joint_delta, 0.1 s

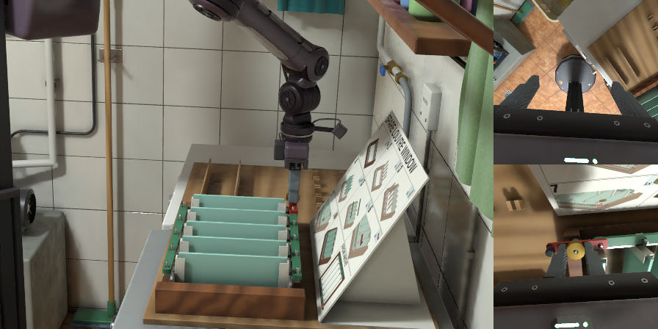R joints 25 84 -57 92 -59 -7 139, 345 -501 94, 0 0 -100, -70 -72 0, 26. L joints 135 12 -115 89 -78 44 161, 482 36 479, 0 0 -100, 0 -100 0, 110. Torso joints 916. Base. Camera -783 -1547 669, 65 69 -32, 73 -68 4

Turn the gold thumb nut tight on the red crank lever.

R500498501498498500515474 B500500500
